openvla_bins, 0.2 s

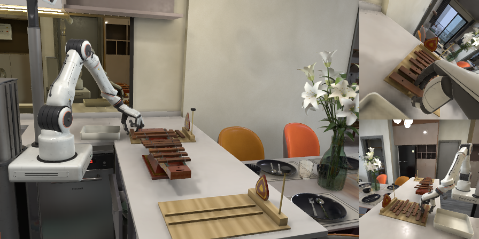R -304 78 1918, -1 97 25, 97 -5 24, 34, tips 21 39 176, 33 94 178, 9 94 178, -14 57 94, -30 55 84. Base. Camera 589, 5 -97 -24

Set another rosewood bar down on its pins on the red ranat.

122 128 127 128 128 128 64 128 128 128 128 128 128 128 128 128 128 128 128 128 128 128 128 128 128
